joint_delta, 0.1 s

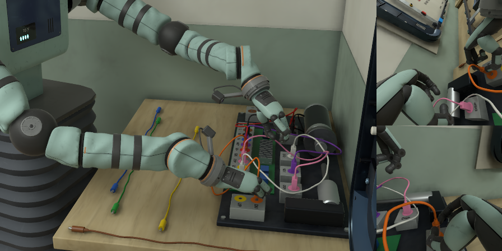R joints 48 15 -37 53 40 -29 72, 659 -35 901, 23 69 -69, 96 -26 6, 3, tips 16 27 91, 16 47 92, 5 38 53. L joints 61 21 -43 61 51 -52 15, 673 53 984, 33 5 -94, -74 63 -23, 11, tips 14 -23 91, 15 -56 92, 5 -37 62. Torso joints 331. Base. Camera 918 -997 1484, -37 84 -40, 91 41 1

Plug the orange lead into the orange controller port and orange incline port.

R501499499496500502499497t501520488i504482486m500500500 L500500500499500501499501t500500499i500500500m500500500 B500500500
